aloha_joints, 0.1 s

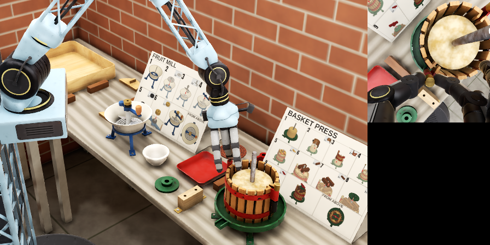R joints 17 34 3 114 -22 19 114, 693 -193 227, 21 -15 -97, -33 -94 8, 11, tips 0 -17 175, 30 95 176, 0 17 177, -30 95 176. Torso joints 593. Base. Camera 278 -1556 1218, 16 83 -53, 98 -18 0
[0.293, 0.594, 0.047, 1.991, -0.380, 0.338, 1.990, 0.07, 0.000, -0.017, 0.175, 0.030, 0.095, 0.176, 0.000, 0.017, 0.177, -0.030, 0.095, 0.176, 0.593, 0.000, 0.000, 0.000]

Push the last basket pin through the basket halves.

[0.275, 0.623, 0.025, 1.995, -0.385, 0.302, 2.001, 0.00, 0.000, 0.003, 0.166, 0.030, 0.094, 0.176, 0.000, -0.012, 0.163, -0.030, 0.095, 0.176, 0.594, 0.000, 0.000, 0.000]
